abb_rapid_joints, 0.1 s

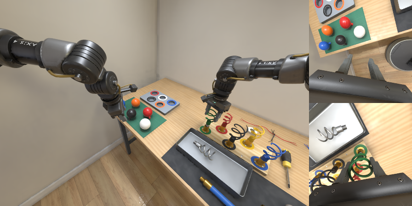R joints 115 23 -131 80 -64 28 -154, 613 -276 138, 0 0 -100, 87 50 0, 54. L joints 124 29 -110 123 -69 4 -70, 507 179 221, 33 -7 -94, -91 -30 -30, 48. Torso joints 674. Base. Camera 136 7 581, 79 6 -61, 8 -100 0
T_ROB_R: MoveAbsJ [115.1,22.6,-130.6,79.8,-64.0,27.8,-154.4], vmax, fine, tool0;
T_ROB_R: g_MoveTo 53.9;
T_ROB_L: MoveAbsJ [124.4,29.5,-109.8,123.4,-68.8,4.1,-69.6], vmax, fine, tool0;
T_ROB_L: g_MoveTo 47.6;
Set_torso [673.7];
Set_base [0.0,0.0,0.0];

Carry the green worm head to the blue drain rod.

T_ROB_R: MoveAbsJ [116.2,22.6,-130.4,79.9,-64.8,28.6,-154.5], vmax, fine, tool0;
T_ROB_R: g_MoveTo 41.4;
T_ROB_L: MoveAbsJ [124.4,29.5,-109.8,123.6,-68.9,4.1,-69.5], vmax, fine, tool0;
